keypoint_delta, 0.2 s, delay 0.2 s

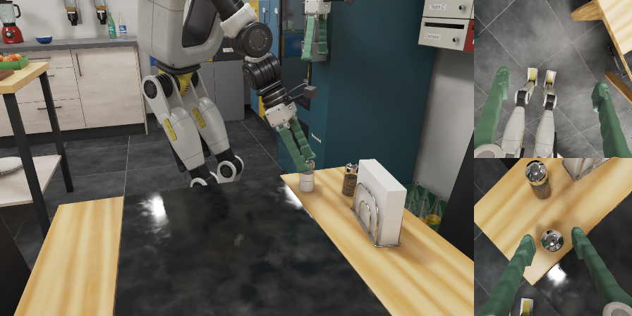R 163 378 847, 43 88 -18, -37 0 -93, 56. L 241 162 1178, 0 100 0, -52 0 -85, 124. Camera 1222, -1 40 92, 100 3 0

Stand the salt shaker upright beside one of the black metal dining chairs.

R500500500485501463515501537 L500500500
